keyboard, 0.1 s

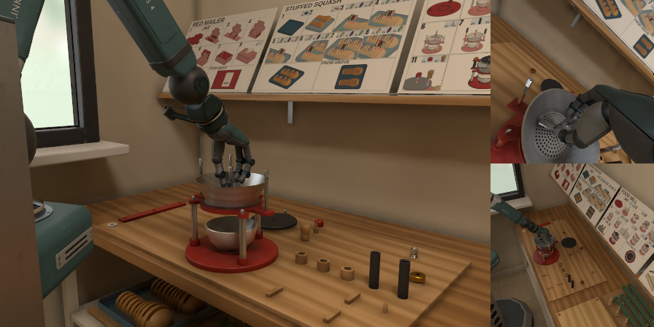R -31 197 888, 0 100 6, 74 -4 67, 29, tips 15 25 124, 23 68 125, 6 68 125. Base. Camera 382, 0 18 98, 100 0 0

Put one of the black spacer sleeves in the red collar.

> d5 r18 s3 e1 x1
